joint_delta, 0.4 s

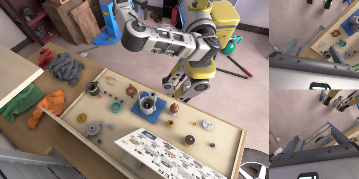R joints 113 62 -88 124 112 -102 33, 331 -229 1106, -1 0 -100, -52 85 0, 110. L joints 112 13 -83 86 -69 103 -103, 404 4 1160, 0 0 -100, 0 100 0, 110. Torso joints 432. Base. Camera 269 677 1586, 12 -54 -83, -99 -5 -11

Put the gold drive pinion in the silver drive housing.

R501500501501500500501500 L500501500503500500501500 B526503641
